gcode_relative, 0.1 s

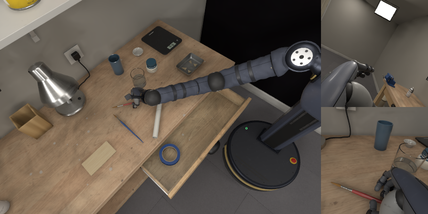R 534 -735 166, 39 -26 -88, -54 -84 1, 10, tips 17 29 106, 18 65 107, 6 43 74, -10 40 66, -22 39 60. L 572 91 473, 42 -88 -24, -89 -35 -29, 96, tips 15 12 123, 21 -106 124, 4 -106 125, -13 -107 122, -28 -104 102. Camera 759 -241 1029, -31 -37 -88, -68 73 -7

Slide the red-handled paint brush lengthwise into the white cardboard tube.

T1 G91 G1 X-0.5 Y0.0 Z-2.4 A0.0 B0.0 C0.0 S10.6
